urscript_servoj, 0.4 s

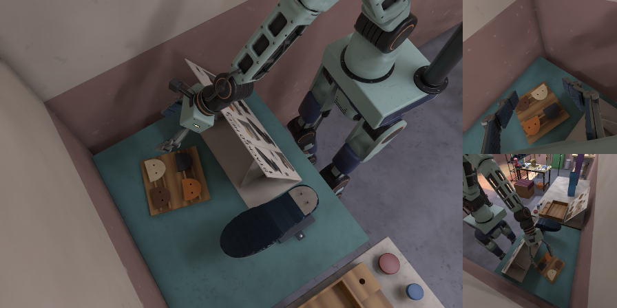R joints -10 27 -11 118 -97 15 -54, 618 -87 240, 59 -33 -74, -52 -85 -4, 97. Torso joints 448. Base. Camera 651 408 1130, -16 -36 -92, -88 47 -3
servoj([-0.1761, 0.4657, -0.1979, 2.0577, -1.6892, 0.2627, -0.9402])
rq_move(76)
set_torso([0.448])
set_base([0.000, 0.000, 0.0000])

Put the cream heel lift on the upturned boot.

servoj([0.0654, 0.6664, -0.0541, 1.8897, -2.0618, 0.0629, -0.9130])
set_base([0.000, 0.000, -0.0002])
